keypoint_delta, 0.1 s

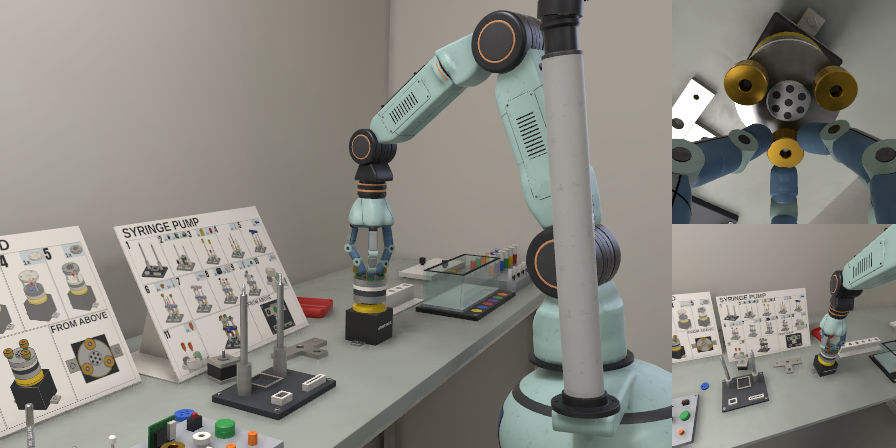R 74 282 1392, 0 100 0, 89 0 -46, 19, tips 0 -17 147, 16 9 147, -16 9 147. Base. Camera 1340, 0 13 99, 100 -1 0

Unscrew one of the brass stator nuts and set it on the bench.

R500500500514500492486500507t500506497i492496496m507496496 B500500500
